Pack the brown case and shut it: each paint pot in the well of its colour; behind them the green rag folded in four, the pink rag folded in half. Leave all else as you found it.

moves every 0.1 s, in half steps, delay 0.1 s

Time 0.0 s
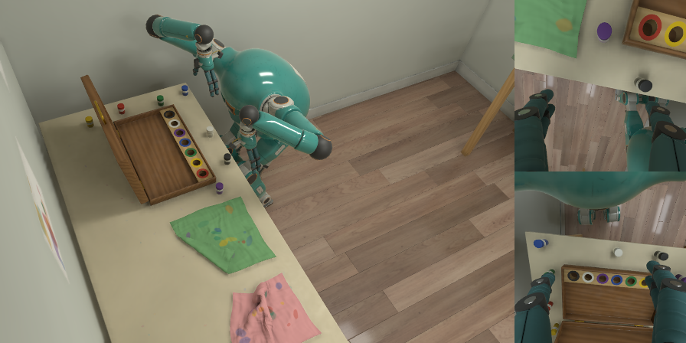C551 R469826625500600500560499420126t500425646i512574647m488574647e416795671 L513854549499600500439500580126t500575645i512426647m488426647e582824541

hold
B500501500
B500504499
B499509497
B499514495
B499519494
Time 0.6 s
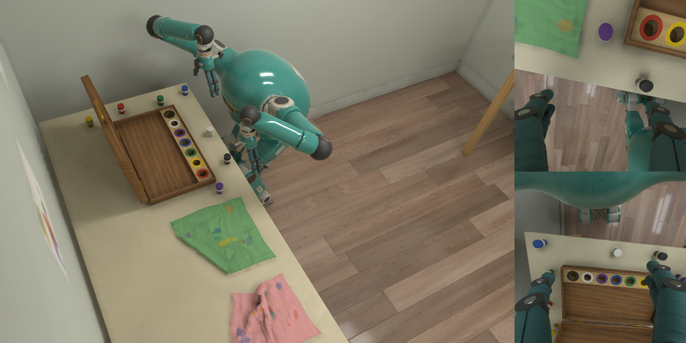C551 R470826624500600499560499420126t500425646i512574647m488574647e417795670 L513854548499600500440500580126t500575645i512426647m488426647e583824539

B499522493
B499525492
B499529491
B499532490
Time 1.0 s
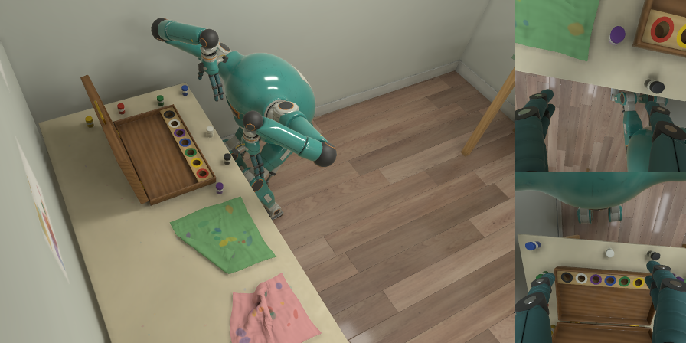C551 R475826618500600499559499419126t500425646i512574647m488574647e423795665 L517854541499600500441500581126t500575645i512426647m488426647e586824531

B498534489
B498535488
B498536488
B498537488
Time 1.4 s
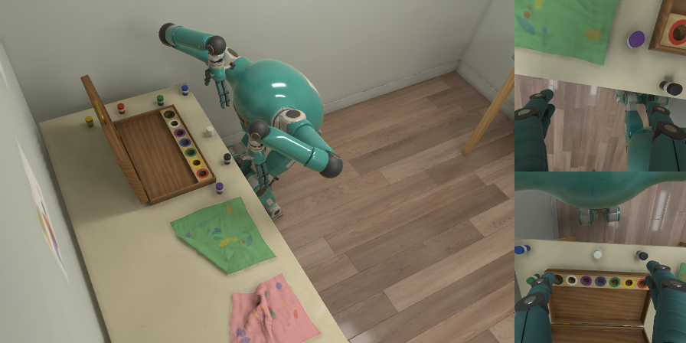C551 R482826609500600499556499417126t500425646i512574647m488574647e432795658 L522854530499600500444500583126t500575645i512426647m488426647e591824518

B498538488
B499537488
B499536488
B498534489
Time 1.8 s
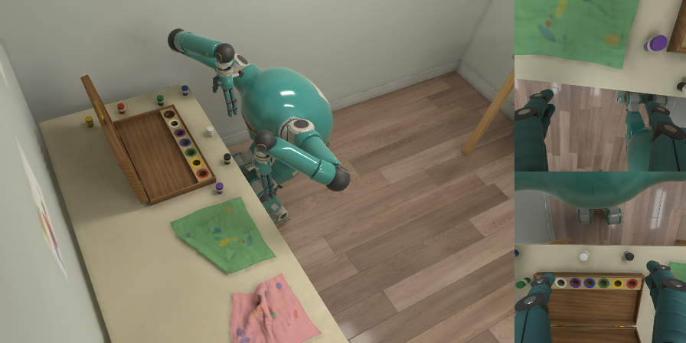C551 R491826598500600499553499415126t500425646i512574647m488574647e442795648 L527854518499600500447500585126t500575645i512426647m488426647e596824503

B498532490
B499530491
B499527491
B499523492
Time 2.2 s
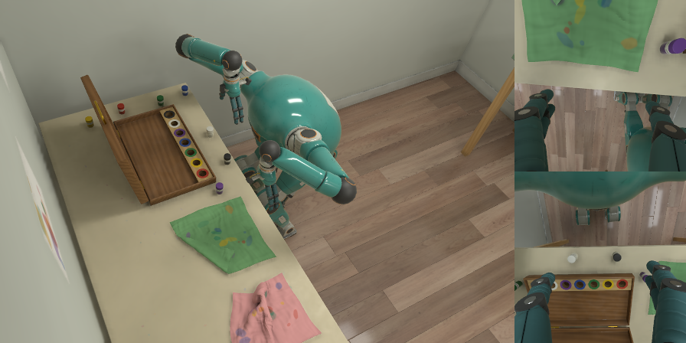C551 R498826588500600499550499413126t500425646i512574647m488574647e451795640 L531854507499600500450500587126t500575645i512426647m488426647e599824490

B499519494
B499515495
B499511496
B500506498
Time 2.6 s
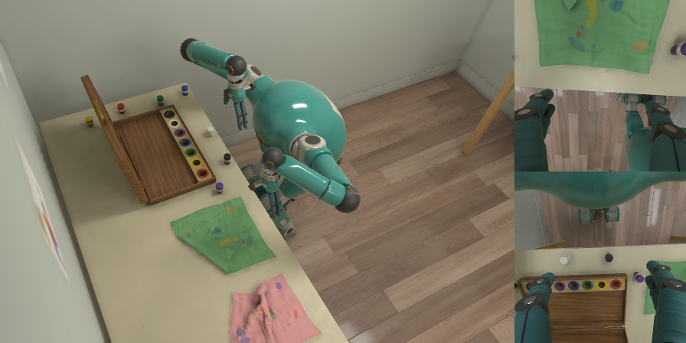C551 R501826582500600500548499412126t500425646i512574647m488574647e456795635 L534854500499600500452500588126t500575645i512426647m488426647e601824482

hold
hold
hold
hold
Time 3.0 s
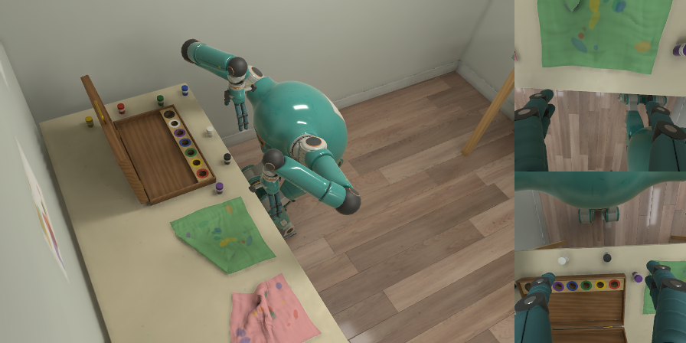C551 R502826581500600500548499412126t500425646i512574647m488574647e456795634 L534854499499600500452500588126t500575645i512426647m488426647e601824480

hold
hold
R497516497t500501500i500499500m500499500
R494536491500498500500t500510500i500490500m500490500
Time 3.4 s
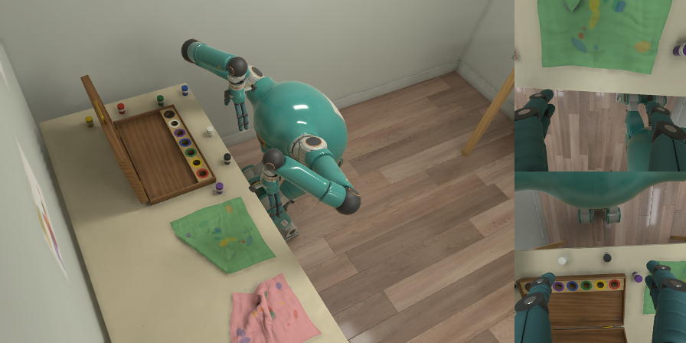C551 R502826581500600499548499412126t500425646i512574647m488574647e456795634 L534854499499600500452500588126t500575645i512426647m488426647e601824480

R490560484t500512500i500488500m500488500
R486578479500498500500t500511499i500489499m500489499
R484590475500496500500t500508499i500490499m500490499e478542485
R483596473t500506500i500489500m500489500e478544485
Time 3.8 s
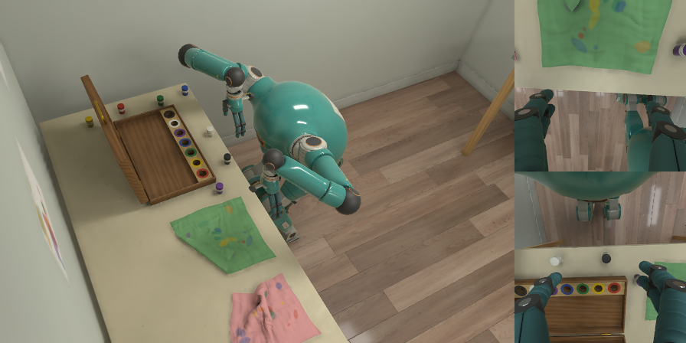C551 R500838577500600500549500413108t500437646i512562647m488562647e452801632 L534854499499600500452500588126t500575645i512426647m488426647e601824480

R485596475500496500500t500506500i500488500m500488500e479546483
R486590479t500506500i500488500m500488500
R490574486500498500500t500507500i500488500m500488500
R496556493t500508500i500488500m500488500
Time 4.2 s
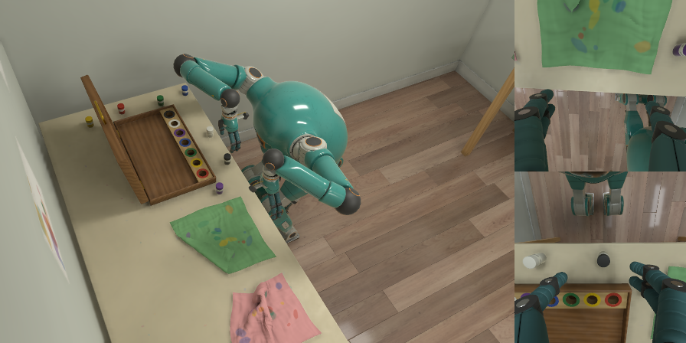C551 R496859572500600500551500414086t500445646i512548647m488548647e448811628 L534854499499600500452500588126t500575645i512426647m488426647e601825480

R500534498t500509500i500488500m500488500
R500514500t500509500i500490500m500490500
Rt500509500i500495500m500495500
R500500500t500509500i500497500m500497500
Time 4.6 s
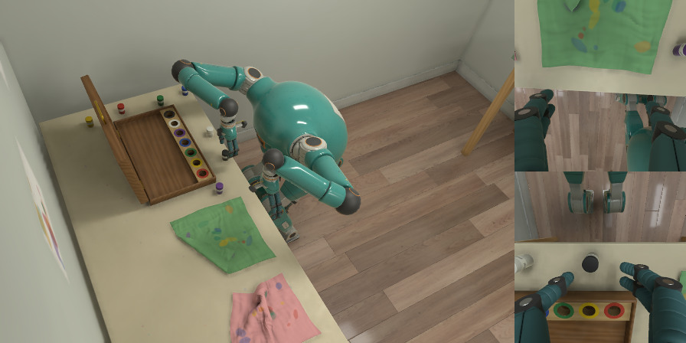C551 R495867571500600500551500414060t500456646i512533647m488533647e446816627 L534854499499600500452500588126t500575645i512426647m488426647e601825480

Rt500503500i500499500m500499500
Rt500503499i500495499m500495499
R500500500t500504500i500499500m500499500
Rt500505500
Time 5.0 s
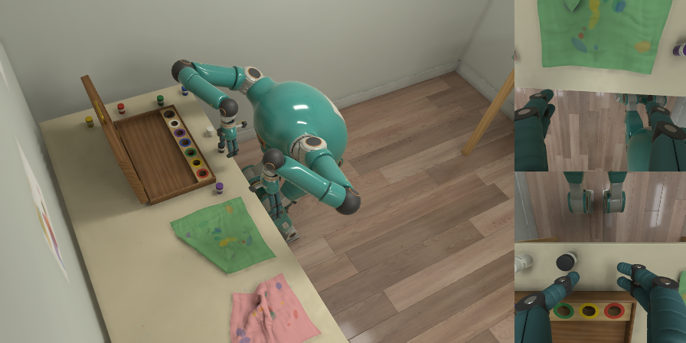C551 R495867571500600500551500414053t500461645i512531646m488531646e446816627 L534854499499600500452500588126t500575645i512426647m488426647e601825480

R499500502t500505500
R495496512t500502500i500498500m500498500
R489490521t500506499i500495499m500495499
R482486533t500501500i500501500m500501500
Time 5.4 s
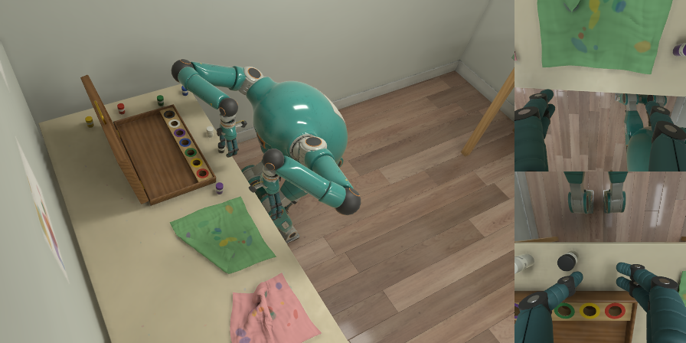C551 R495867572500600500551500414047t500467645i512530647m488530647e446816628 L534854499499600500452500588126t500575645i512426647m488426647e601825480

R478484545i500502500m500502500
R478486545e488492552
R483494539
R488508528
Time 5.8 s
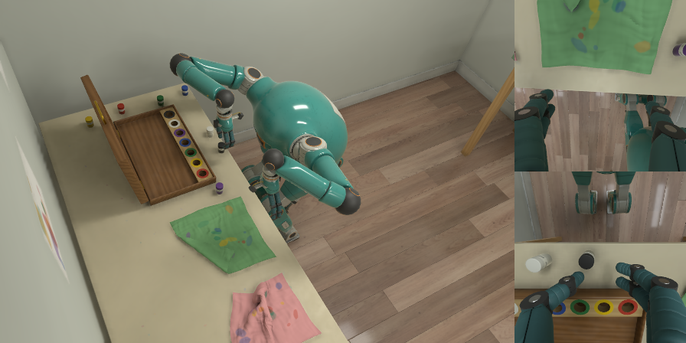C551 R491864580500600500551500414045t500468645i512530646m488530646e443815638 L534854499499600500452500588126t500575645i512426647m488426647e601824480

R492520516
R495518505
R500512500
hold
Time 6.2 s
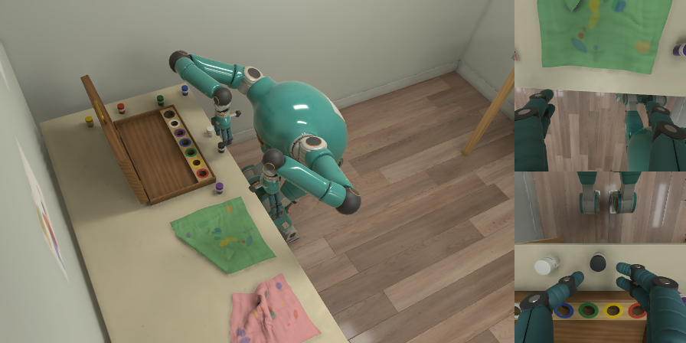C551 R489866585500600500551500414045t500468645i512531646m488531646e442817642 L534854499499600500452500588126t500575645i512426647m488426647e601824480

hold
hold
R500512506t500502500i500499500m500499500
R499528511t500506499i500496499m500496499
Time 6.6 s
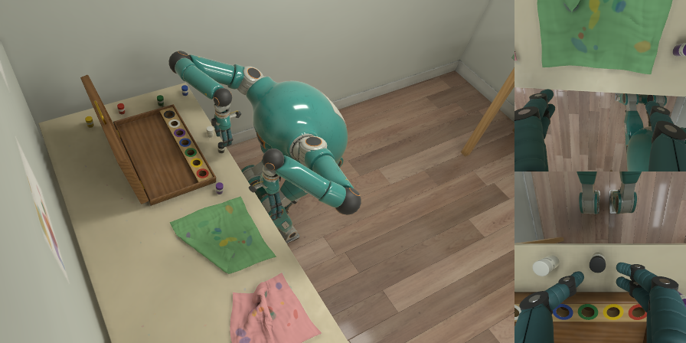C551 R489867585500600500551500414045t500468645i512531646m488531646e442817642 L534854499499600500452500588126t500575645i512426647m488426647e601824480

R500538508t500505500i500496500m500496500
R501542504t500504500i500496500m500496500
R500540502t500504501i500496501m500496501
R500532502t500504501i500496501m500496501
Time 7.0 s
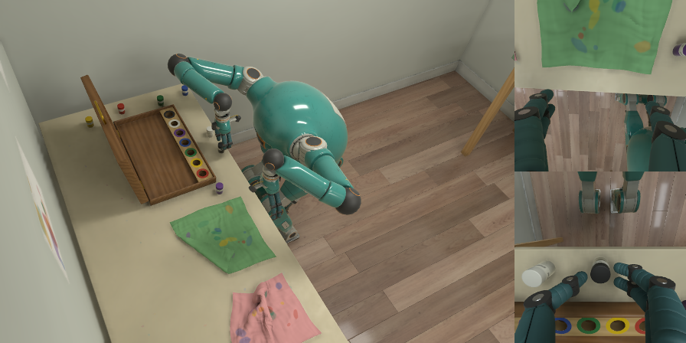C551 R489876586500600500551500414036t500473645i512526646m488526646e440821643 L534854499499600500452500588126t500575645i512426647m488426647e601824480

R500516500t500504500i500496500m500496500
Rt500505500i500495500m500495500
Rt500506500i500495500m500495500
R500500500t500505500i500495500m500495500
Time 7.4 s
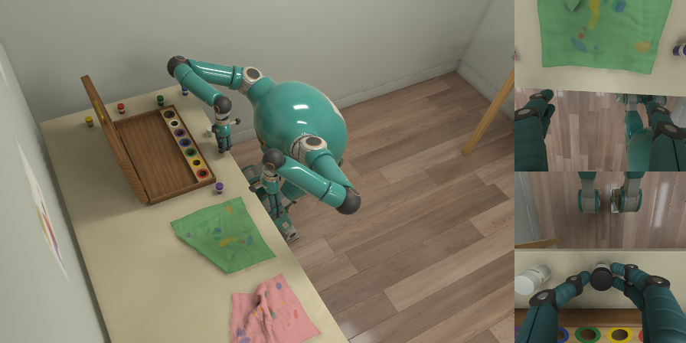C551 R489879586500600500551500414026t500478646i512522647m488522647e439823642 L534854499499600500452500588126t500575645i512426647m488426647e601824480

Rt500500499i500495500m500500499
Rt500505498i500497499m500496499
Rt500510497i500494498m500493498
Rt500514495i500493497m500490497
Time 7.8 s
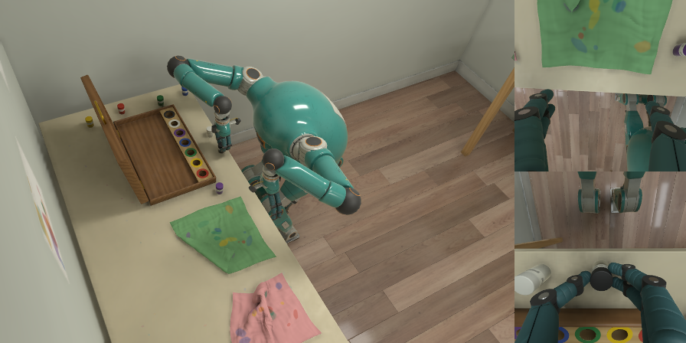C551 R489879586500600500551500414024t500479646i512519647m488521647e439823642 L534854499499600500452500588126t500575645i512426647m488426647e601824480

R500498500t500510497i500494498m500492498
R500484500
R500464500i500493498
R498442500e511466510
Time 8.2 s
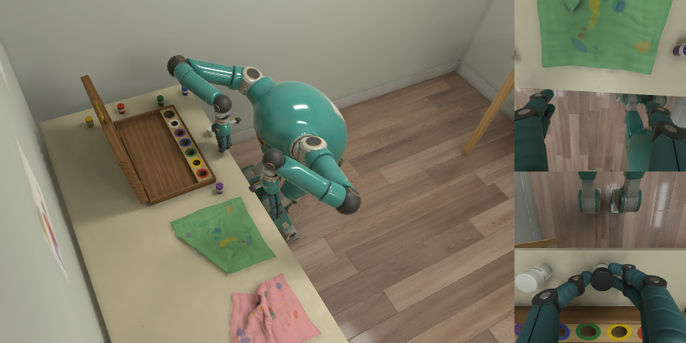C551 R489877586500600500551500414022t500481645i512519647m488521647e439823642 L534854499499600500452500588126t500575645i512426647m488426647e601824480

R494430501e514460513
R484438510
R470456522
R449476535
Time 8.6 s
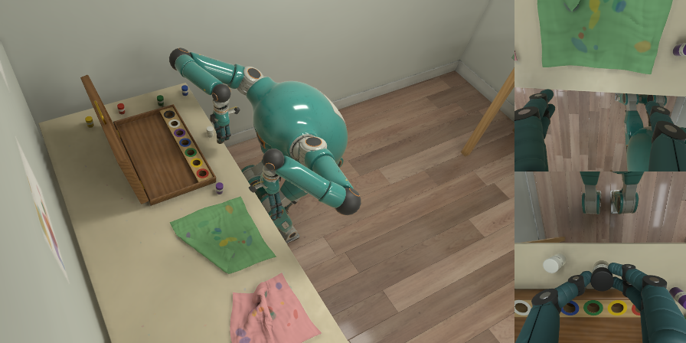C551 R487863588500600500551500414022t500481645i512519647m488521647e442816646 L534854499499600500452500588126t500575645i512426647m488426647e601825480

R432492548
R421500557
R418500560e503520594
R416500560e511516594
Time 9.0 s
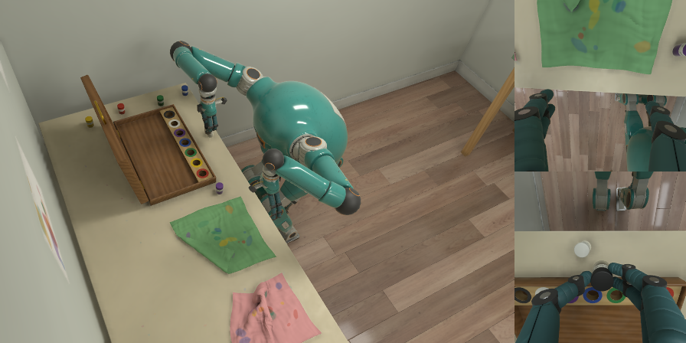C551 R471861599500600500551499414022t500481646i512519647m488521647e440819662 L534854499499600500452500588126t500575645i512426647m488426647e601825480

R416500560
R416500560
R416500560t500510496m500491497
R416500560t500511496i500492497
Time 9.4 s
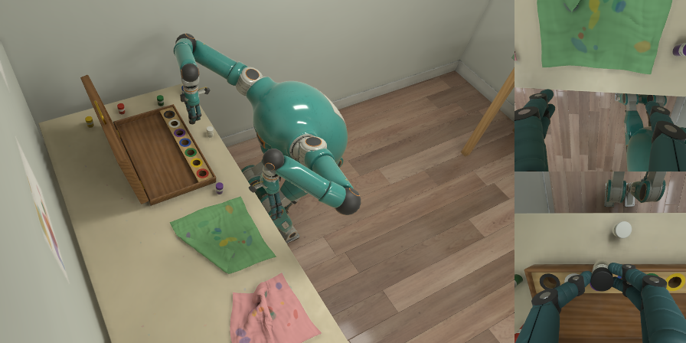C551 R451861614500600499551499414022t500481645i512519647m488521647e445824686 L534854499499600500452500588126t500575645i512426647m488426647e601825480

R418500560
R419500557m500490497
R425502554t500512496i500492497
R439510544t500511496m500491497e517500527
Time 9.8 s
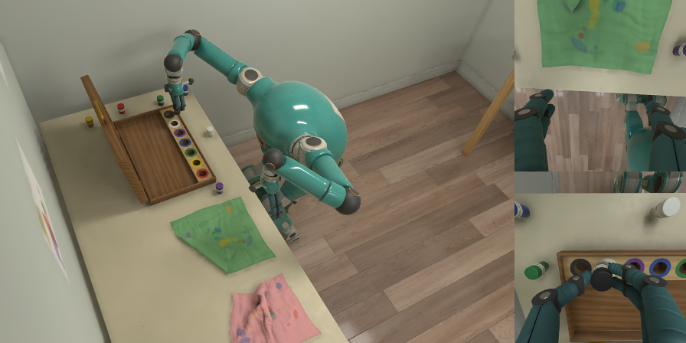C551 R435861625500600499551499414022t500481645i512519646m488521647e449826695 L534854499499600500452500588126t500575645i512426647m488426647e601825480

R454520532t500509497i500494498m500492498
R475530516
R491540506
R499530502
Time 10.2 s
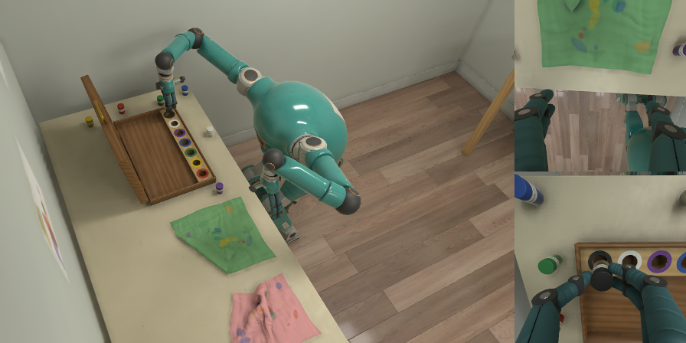C551 R427867632500600500551500414022t500481645i512519646m488521647e452827699 L534854499499600500452500588126t500575645i512426647m488426647e601825480

R500514500
R500504500
hold
hold
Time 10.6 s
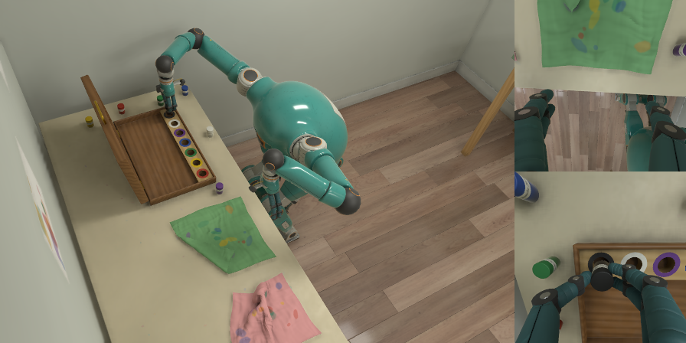C551 R427870632500600500551500414022t500481645i512519646m488521647e452828700 L534854499499600500452500588126t500575645i512426647m488426647e601825480

hold
R500504500
R500510500
R500516502
R500520502
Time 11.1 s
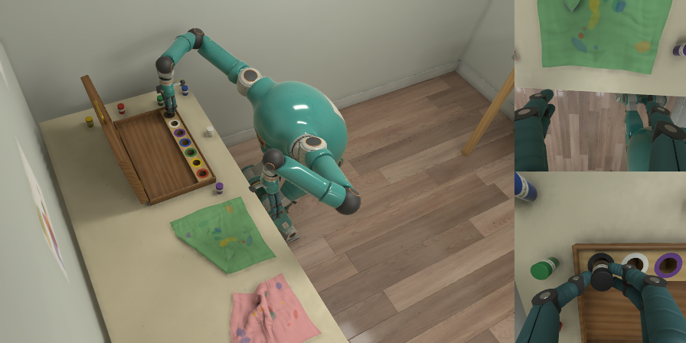C551 R427871632500600500551500414022t500481645i512519646m488521647e452828701 L534854499499600500452500588126t500575645i512426647m488426647e601825480

R502520500
R502520500
R500520500
R500520500
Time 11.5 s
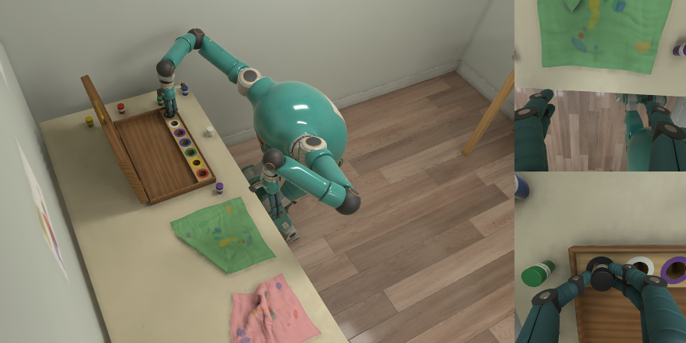C551 R427876632500600500551500414022t500481645i512519646m488521647e452829701 L534854499499600500452500588126t500575645i512426647m488426647e601825480

R500512500
hold
Rt500511496i500493498m500490497
Rt500509497i500494498m500491497
Rt500507498i500495499m500493498
Rt500503499i500498499m500498499
R500500500t500499500i500501500m500501500
Rt500498500i500502500m500502500
R500496500t500497500i500503500m500503500
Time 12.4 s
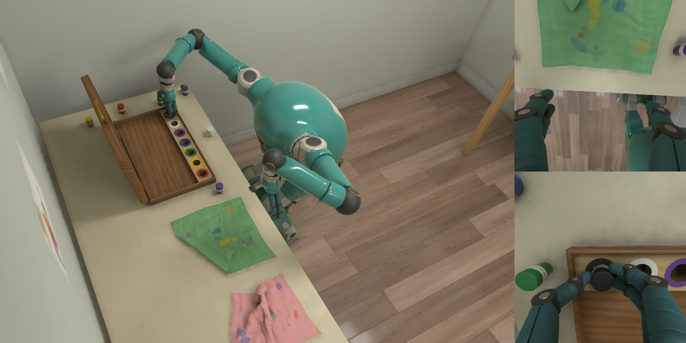C551 R427878632500600500551500414025t500479646i512520646m488522647e453830702 L534854499499600500452500588126t500575645i512426647m488426647e601825480

R500482500t500496500i500504500m500504500
R498468500
R497452503t500491500i500508500m500507500
R492440510
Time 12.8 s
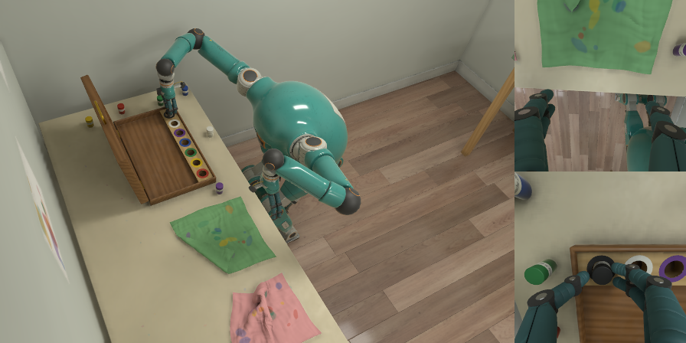C551 R427873632500600500551500414033t500475646i512524646m488526647e452829701 L534854499499600500452500588126t500575645i512426647m488426647e601825480

R484446525m500504500
R473462542
R464478561502500500500
R458490570i500501500
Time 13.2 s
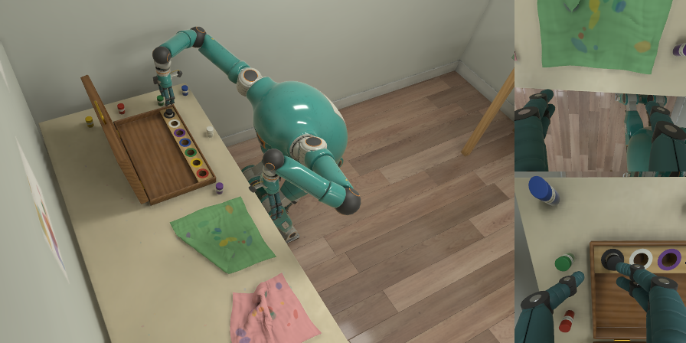C551 R423862639500600499551500414045t500468646i512530646m488531647e454827702 L534854499499600500452500588126t500575645i512426647m488426647e601825480

R459500568
R465508556
R477520539
R487528522
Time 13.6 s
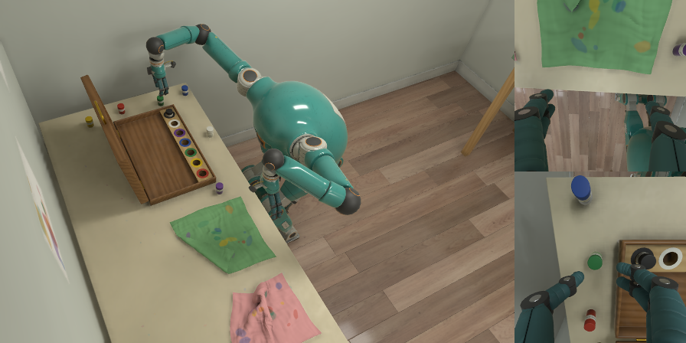C551 R415863653500600500551500414046t500468646i512531646m488531647e459827708 L534854499499600500452500588126t500575645i512426647m488426647e601825480

R494522510
R498510500
hold
R502502500
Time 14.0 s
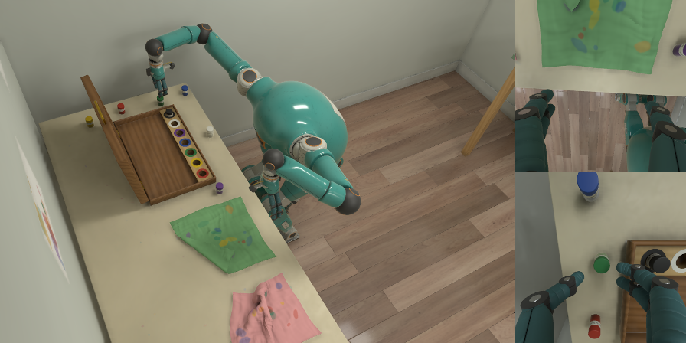C551 R414867654500600500551500414046t500468646i512531646m488531647e460828710 L534854499499600500452500588126t500575645i512426647m488426647e601825480

hold
R500500500
R500502500t500501500m500499500
R500514500t500504499i500497499m500497499
R500528500t500504500i500497500m500496500
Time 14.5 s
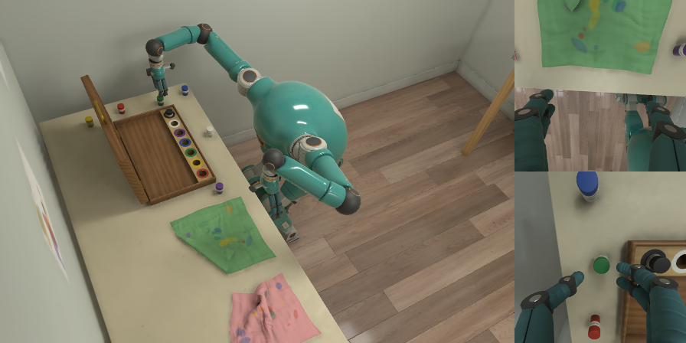C551 R414867654500600500551500414045t500469646i512531646m488531647e461828710 L534854499499600500452500588126t500575645i512426647m488426647e601825480

R502538500t500505500i500496500m500495500
R501542498t500504500i500496500m500496500
R500538498t500505500i500496500m500495500
R500530500t500505500i500496500m500495500
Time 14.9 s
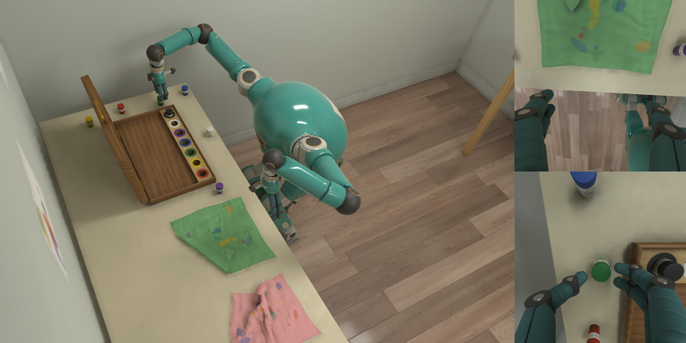C551 R414875654500600500551500414036t500474645i512527646m488526646e461828711 L534854499499600500452500588126t500575645i512426647m488426647e601825480

R500516502t500505500i500496500m500495500
Rt500505500i500496500m500495500
Rt500505500i500496500m500495500
Rt500499500i500496500m500501500
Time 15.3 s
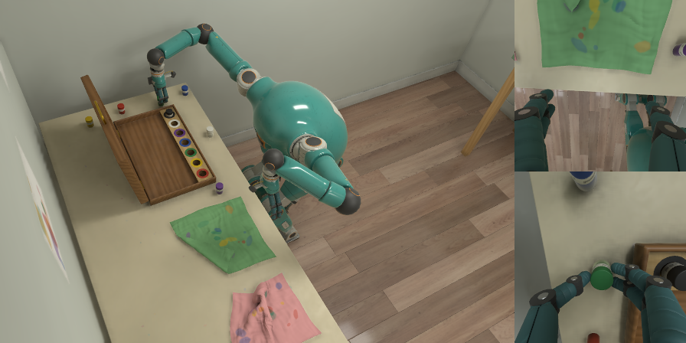C551 R414879654500600500551500414025t500479646i512522646m488521647e461829711 L534854499499600500452500588126t500575645i512426647m488426647e601825480

Ri500499501m500501500
Rt500506498i500498499m500495498
Rt500512496i500495498m500491497
Rt500510497i500496498m500493498
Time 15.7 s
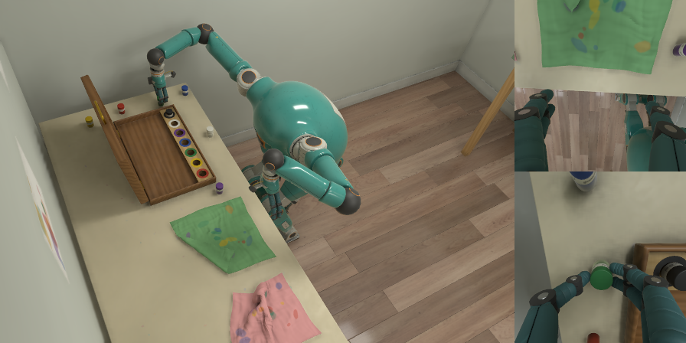C551 R414879654500600500551500414025t500479646i512521647m488521647e461829711 L534854499499600500452500588126t500575645i512426647m488426647e601825480

R500498500t500510497i500494498m500492498
R500484500t500509497
R500464498
R501444498
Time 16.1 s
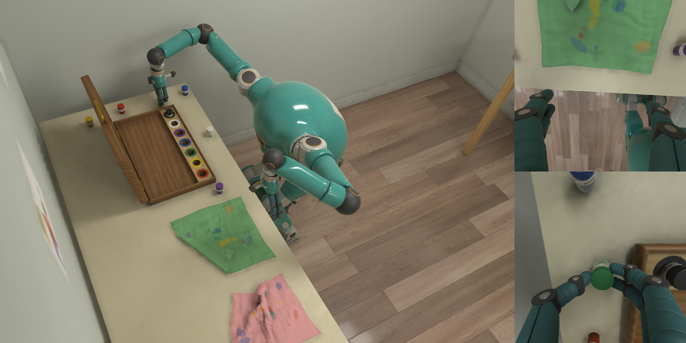C551 R414877654500600500551500414023t500481645i512521646m488521646e461829711 L534854499499600500452500588126t500575645i512426647m488426647e601825480

R503430495
R508438482
R518456465e482492478
R532476445t500509497i500493498m500491498e479490472
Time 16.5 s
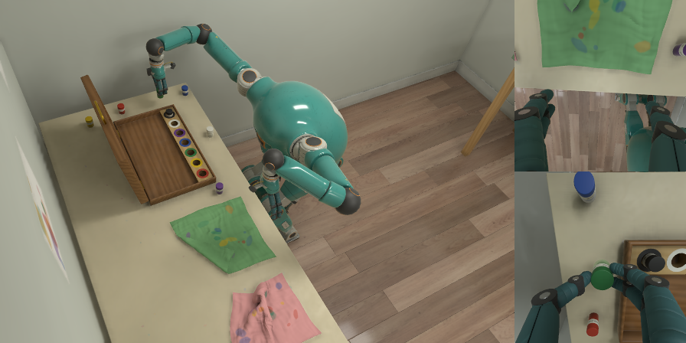C551 R415864652500600500551500414023t500481645i512521646m488521646e459828709 L534854499499600500452500588126t500575645i512426647m488426647e601825480

R541492426
R547500416
R548500412
R551500409
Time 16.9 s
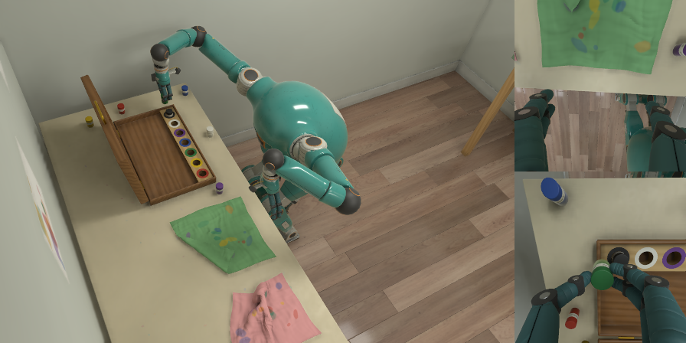C551 R423861638500600500551501414023t500481645i512521646m488520647e453827701 L534854499499600500452500588126t500575645i512426647m488426647e601824480

R551500409e466492438
R550500411
R550500411
R551500409
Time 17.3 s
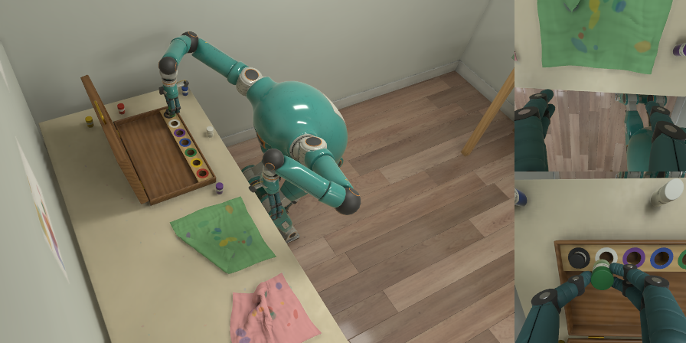C551 R435861615500600501551501414023t500481645i512521646m488520647e443826683 L534854499499600500452500588126t500575645i512426647m488426647e601824480

R551500409
R549500409
R548500412e488488412
R549500414e495486415
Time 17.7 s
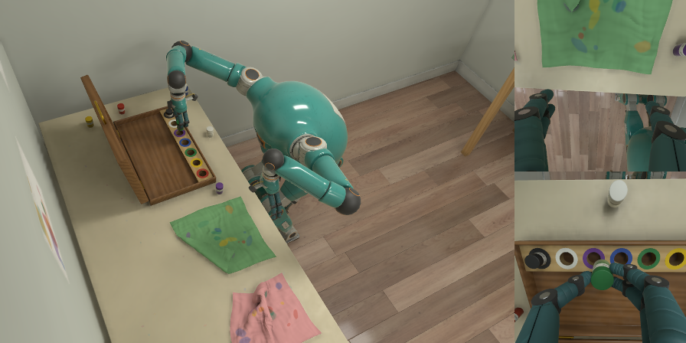C551 R445861598500600501551501414023t500481645i512521646m488520647e439825668 L534854499499600500452500588126t500575645i512426647m488426647e601824480

R548502418498500500500e500490416
R539510433
R527518452
R514532474
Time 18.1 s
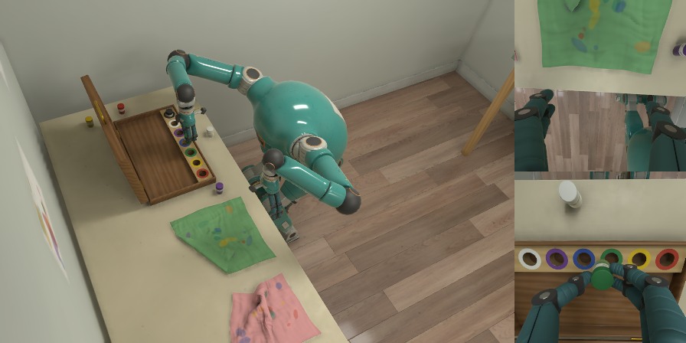C551 R454862580500600501551501414023t500481645i512521646m488520647e439823650 L534854499499600500452500588126t500575645i512426647m488426647e601824480

R506540490
R501530498
R500514500
hold
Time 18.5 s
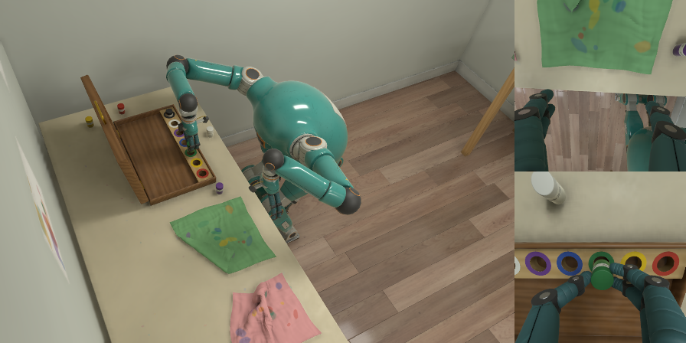C551 R456869576500600500551500414023t500481645i512521646m488520647e438827647 L534854499499600500452500588126t500575645i512426647m488426647e602824480

hold
R500500500
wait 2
R498504500
R499510502
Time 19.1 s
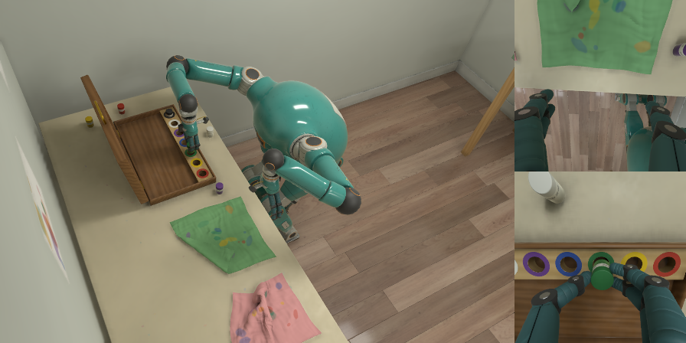C551 R456870576500600500551500414023t500481645i512521646m488520647e438827647 L534854499499600500452500588126t500575645i512426647m488426647e602824480

R499516502
R500518500
R500520500
R502522500
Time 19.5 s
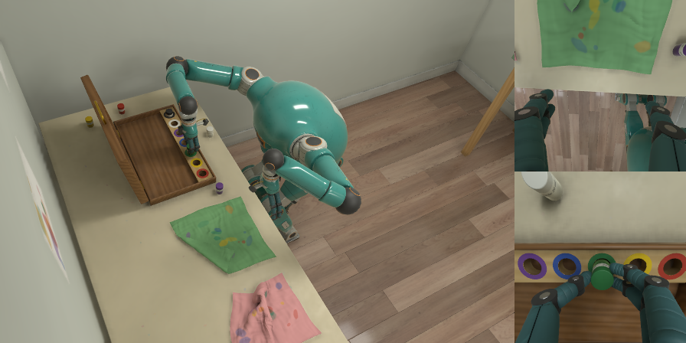C551 R456874577500600500551500414023t500481645i512521646m488520647e437829648 L534854499499600500452500588126t500575645i512426647m488426647e602824480

R500522500
R500520500
hold
hold
